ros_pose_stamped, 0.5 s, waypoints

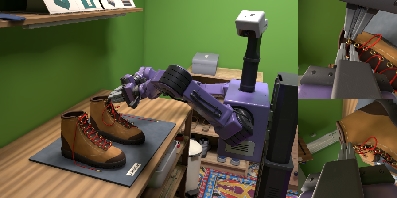R 649 43 205, 50 79 -36, -33 -20 -92, 3. L 636 88 200, 94 4 -35, -34 -20 -92, 12. Base. Camera 58 1267 671, 30 -89 -34, -94 -33 4
right_pose: {position: {x: 0.6489, y: 0.0425, z: 0.2047}, orientation: {x: -0.767, y: 0.298, z: -0.112, w: 0.557}}
right_gripper: {position: 0.0031}
left_pose: {position: {x: 0.6358, y: 0.0882, z: 0.2000}, orientation: {x: -0.645, y: 0.510, z: -0.430, w: 0.374}}
left_gripper: {position: 0.0120}
base: {forward: 0.0000, left: 0.0000, turn_left: 0.000}

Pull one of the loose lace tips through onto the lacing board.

right_pose: {position: {x: 0.6449, y: -0.0235, z: 0.2213}, orientation: {x: -0.765, y: 0.334, z: -0.100, w: 0.542}}
right_gripper: {position: 0.0001}
left_pose: {position: {x: 0.6253, y: 0.0983, z: 0.2100}, orientation: {x: -0.615, y: 0.540, z: -0.425, w: 0.387}}
left_gripper: {position: 0.0121}
